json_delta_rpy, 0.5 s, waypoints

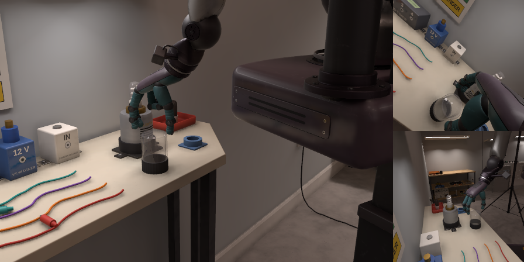R 444 159 104, 0 0 -100, 88 47 0, 72, tips 15 3 125, 24 90 126, 6 89 126, -10 40 66, -22 39 59. Camera -376 526 386, 82 -48 -31, -50 -86 0

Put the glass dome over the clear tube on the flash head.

{"arm": {"position": {"x": 0.1, "y": -1.1, "z": -39.7}, "grip": 0.52, "thumb": {"thumb_x": 0.9, "thumb_y": 10.1, "thumb_z": -0.8}, "index": {"index_x": -0.4, "index_y": -5.2, "index_z": 0.0}, "middle": {"middle_x": 0.0, "middle_y": -5.3, "middle_z": -0.5}, "ring": {"ring_x": 0.0, "ring_y": 0.0, "ring_z": -1.0}, "little": {"little_x": 1.1, "little_y": 0.0, "little_z": -0.6}}}
